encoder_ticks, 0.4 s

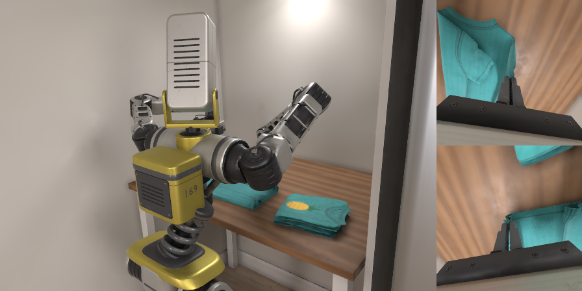R joints 116 3 -129 94 -74 52 -10, 455 2 849, 20 0 -98, -98 0 -20, 5. L joints 113 59 -113 97 98 -81 -54, 474 316 921, 9 0 -100, 100 0 9, 3. Torso joints 339. Base. Camera -624 -694 1424, 70 64 -31, 66 -75 -6
3369,2080,578,3114,1205,2638,1933,5,3329,2716,759,3153,3164,1129,1435,3,339,0,0,2048

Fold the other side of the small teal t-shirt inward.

3394,2076,572,3204,1085,2612,2080,6,3358,2813,755,3308,3112,1129,1502,0,339,0,0,2048
